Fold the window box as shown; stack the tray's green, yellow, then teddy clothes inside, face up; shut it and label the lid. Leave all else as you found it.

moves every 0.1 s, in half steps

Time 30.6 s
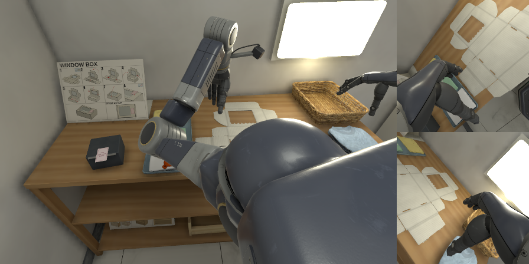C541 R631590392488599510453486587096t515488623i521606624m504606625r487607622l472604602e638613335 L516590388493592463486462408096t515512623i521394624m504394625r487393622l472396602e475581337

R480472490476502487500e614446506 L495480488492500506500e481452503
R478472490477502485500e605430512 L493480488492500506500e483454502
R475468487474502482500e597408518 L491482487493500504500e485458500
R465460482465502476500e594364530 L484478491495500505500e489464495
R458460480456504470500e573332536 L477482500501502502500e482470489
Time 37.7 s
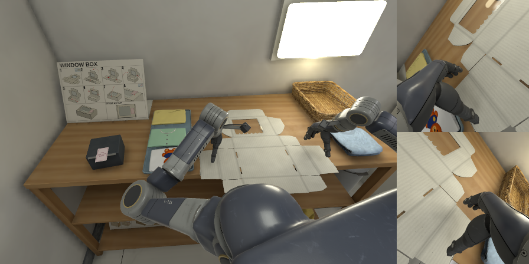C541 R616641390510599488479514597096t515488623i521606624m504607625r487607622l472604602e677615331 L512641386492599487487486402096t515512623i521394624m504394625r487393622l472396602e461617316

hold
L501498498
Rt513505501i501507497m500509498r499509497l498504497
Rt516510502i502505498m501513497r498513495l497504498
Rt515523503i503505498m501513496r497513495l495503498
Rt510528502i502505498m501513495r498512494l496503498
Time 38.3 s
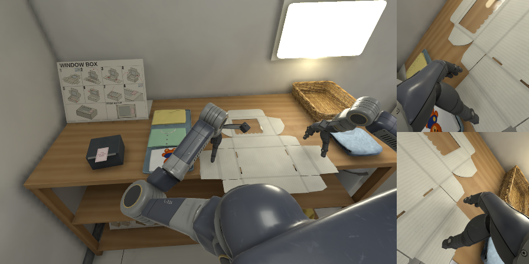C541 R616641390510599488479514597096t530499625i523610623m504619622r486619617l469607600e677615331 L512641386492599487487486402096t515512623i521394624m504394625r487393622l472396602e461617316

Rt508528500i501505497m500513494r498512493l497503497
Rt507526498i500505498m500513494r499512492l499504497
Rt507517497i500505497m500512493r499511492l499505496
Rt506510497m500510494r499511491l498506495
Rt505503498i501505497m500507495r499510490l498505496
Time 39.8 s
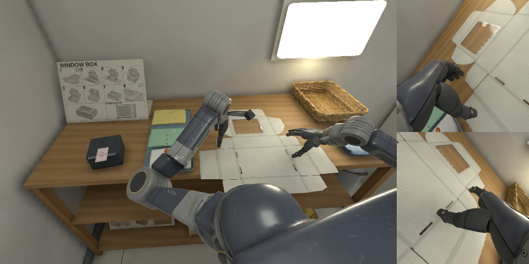C541 R599645385501600507469494595091t570539612i526638602m505653602r482645597l462620589e674624327 L520630396497600495474494404080t515501624i521406626m504406625r488405622l472405607e465612325

R418524465525486513500t513505490e475550479 L528452557508512494500t500497500i500502500
R418524465525486515500t512505489l499503496e471550476 L520456565503510497500t500492500i500503500m500502500
R418524465525486515500t512505488i500501499l499503496e471550471 L512462570501506498500t500501499i500499500m500501500
R420524466527486514500t511506488e469548471 L504466576498502499500i500499500l499497499
R418524465527486514500t509506487l499503496e467546468 L499470579496500501500t500504500m500499500
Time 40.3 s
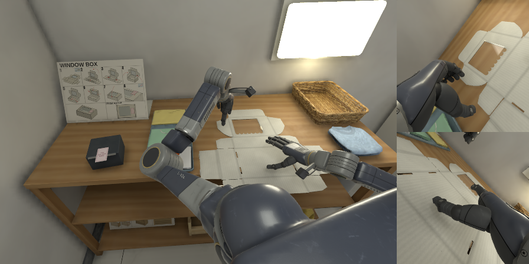C541 R576652376486594530460467585086t590548594i527643596m505653602r482645597l462621587e667638320 L525619415499600496467496406073t515496624i521409626m504409625r488407622l473409608e473601338

R418524467527486514500t508506488e466544466 L497470580495500503500
R425528469525486513500t506505489l499503496e470538465 L497474580497500503500
R456546480514492508500t504504491e486524467 L498486570497500503500
R486562492505498504500t503503493l499503496 L498500562495500503500
R500554500t502503495 L499508558495500503500
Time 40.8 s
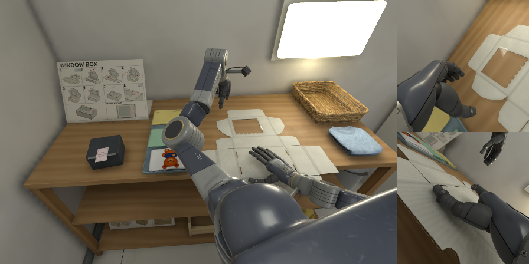C541 R560662371475586543456450575077t599557577i527643596m505653602r482645597l461623585e661646311 L524614435497600491467490406075t515498624i521408626m504408625r488407622l472407608e489588349

R504536501502500499500t500502498l500503496 L498510553495500503500
R502518507516500500500t500500499 L497512534495498503500
R503510513533500501500t503496498m499498502r500498503l500501498 L498516516495498503500
R502506515542502499500t505492497m499497503r500496505 L496520507495500503500
R503506513540502498500t506491496m499496504 L499518504495500503500
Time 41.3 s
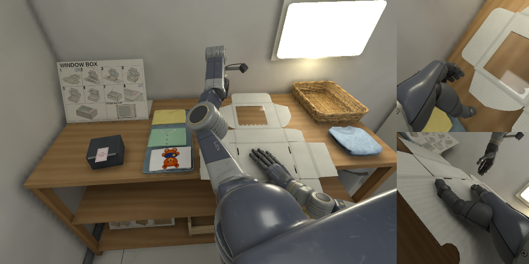C541 R560666373472575560458435563073t602560568i527643596m504653602r483645597l461624584e661648304 L524618444495599485467484407075t515498624i521408626m504408625r488407622l472407608e504581354

R502506509523500498500t506491496m499497504r500496505l499502497
R503504505509500496500t505492496m500496505r500497504 L501502498
R503504503503502497500t503494499
hold
hold
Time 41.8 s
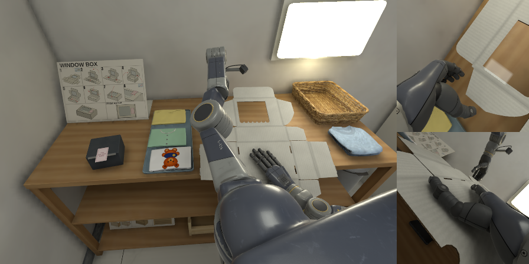C541 R560666374472569567458428556080t609552562i527643596m504651604r482644599l461625583e661649302 L524619444495598484467483407075t515498624i521408626m504408625r488407622l472407608e506581354

L507518496498502501500
L514538494496506501500
L513546489493504502500
L506542485491502504500
L503530474488500505500
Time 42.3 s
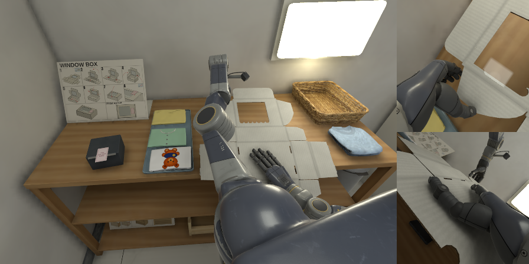C541 R560666374473569567458428556080t608552563i527643596m504651604r482643600l461625583e661649302 L526628442492597479465477409075t515498624i521408626m504408625r488407622l472407608e509584355

R503506503499500498500 L503514468486500505500
R504506501490500497500 L501502475491500504500
R505508497480500497500
R505508495474502495500 L500498494498500501500
R505506495472502495500 L502496494
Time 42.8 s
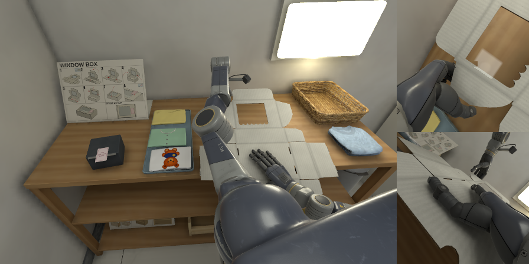C541 R560666372473577558457436564081t609551562i527643596m504652604r482644599l461625583e661649303 L526630438490595472467470411076t515498624i520407625m504408625r488407622l472407608e508585355

R504506495470500496500t502504491m501503496r500504495l499500499 L502492492i501502500
R504508495472500497500t502503491m501505494 L501488490
R504508495479500494500t503500492m501504494r500503495 L501488488
R505504497486500492500t503499492m500501498r499503495l499503496 L501486488
R505506497488500492500t503500493i499498503m499498502l498503496 L500478484
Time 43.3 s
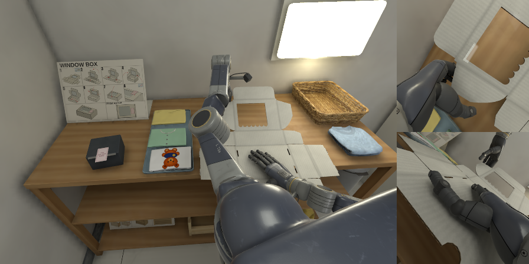C541 R561667370475587542455451575083t612553552i527645595m505657597r482649592l460625583e661647308 L526627436489595471466469411075t515498624i521408625m504408625r488407622l472407608e505586354

R505508495486502492500t502501494i499497505m499494508r499497503l498502496 L501470480
R505508495486502492500t500502495i499497505m499495507r500495506l499502497 L500468477502500499500
R505508497488500492500i500493508r501496506l501500500 L501466475i501501501e465496491
R505508497491500494500t500501495i500496504m499493508r501497505l501500501 L499456456505500497500
Rt502499494i502502498m499492509r502497505l501497504 L500442438509500496500
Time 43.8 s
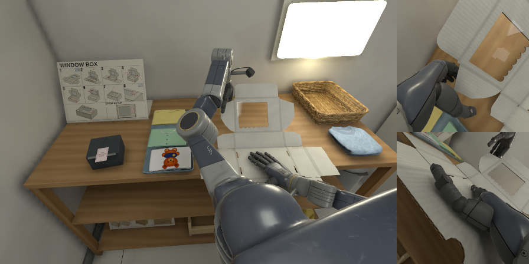C541 R561667369478591536454458578078t613556543i527644597m504655601r482646596l459627580e660647311 L527618429490596474466472410075t515498624i521408626m504408625r488407622l472407608e494586351

Rt503497494i502504495m499491509r501496505 L498442425508500492500
Rt502497494r501497504l500500499 L497448418506500487500i500502500
Rt502497496i501503495m500491510r501501498 L498458415507500483500
Rt502496498i499500499m500492509r500503495 L499466413509502482500e441536459
Rt502494505i499500501m501492509r500504495 L497476410507504481500i499501500e446538456
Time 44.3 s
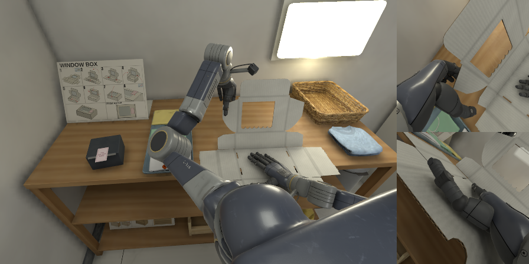C541 R561667369479591536453458578084t617551535i528646594m504654601r483646597l460623585e660647311 L526606408502598482464484408075t515498624i522408626m504408625r488408622l472407608e476594341

Rt501494507i499501499m501492508 L496484410505506481500e454540456
Rt501495505i500501499m501494507r500504495 L496492408503508482500e461548454
R504508501t501496498i500498502m500495505r500501498 L496502408501510482500e469552454
Rt502496496i500498502r500499502 L496512410499514481500e474558451
Rt502496495i500498502m500497504r500496505 L495520412497516481500i500503500
